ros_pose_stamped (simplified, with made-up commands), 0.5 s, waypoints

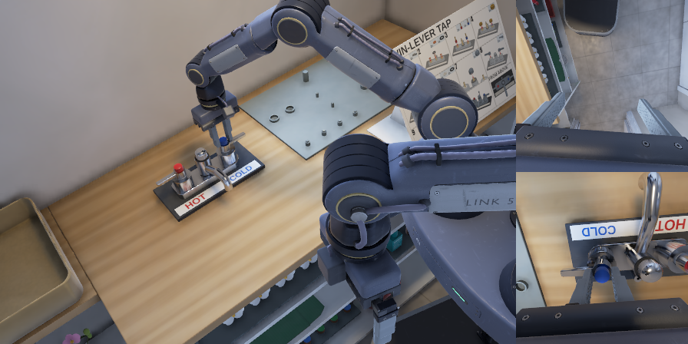R 446 -574 106, 0 0 -100, 96 28 0, 28. L 427 127 382, 0 0 -100, 0 100 0, 110. Base. Camera 591 428 974, -15 -69 -71, -93 35 -14
right_pose: {position: {x: 0.4458, y: -0.5736, z: 0.1063}, orientation: {x: 0.602, y: 0.799, z: 0.000, w: 0.000}}
right_gripper: {position: 0.0277}
left_pose: {position: {x: 0.4271, y: 0.1267, z: 0.3819}, orientation: {x: 0.000, y: -1.000, z: -0.001, w: 0.001}}
left_gripper: {position: 0.1100}
base: {forward: 0.0000, left: 0.0000, turn_left: 0.000}

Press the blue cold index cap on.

right_pose: {position: {x: 0.4457, y: -0.5732, z: 0.1215}, orientation: {x: 0.602, y: 0.799, z: 0.000, w: 0.001}}
left_pose: {position: {x: 0.4272, y: 0.1268, z: 0.3819}, orientation: {x: 0.000, y: -1.000, z: 0.000, w: 0.000}}
